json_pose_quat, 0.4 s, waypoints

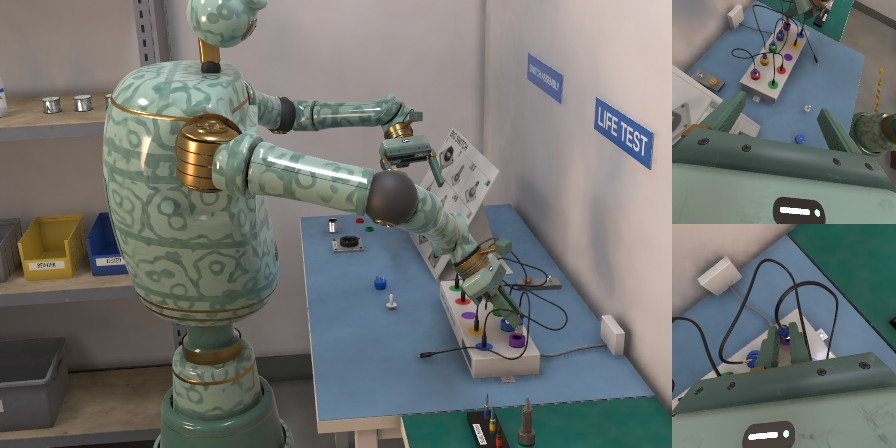R 605 -177 103, 58 -28 -77, -43 -90 0, 15. L 481 238 246, 19 -75 -64, -97 -25 0, 100. Base. Camera 182 -1699 898, 5 93 -35, 100 -7 -4
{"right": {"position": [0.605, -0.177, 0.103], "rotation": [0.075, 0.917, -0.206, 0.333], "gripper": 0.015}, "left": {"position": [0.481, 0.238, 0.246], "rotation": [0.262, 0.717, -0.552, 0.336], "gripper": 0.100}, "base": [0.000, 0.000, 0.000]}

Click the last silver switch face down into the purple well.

{"right": {"position": [0.603, -0.178, 0.087], "rotation": [0.078, 0.915, -0.210, 0.337], "gripper": 0.000}}
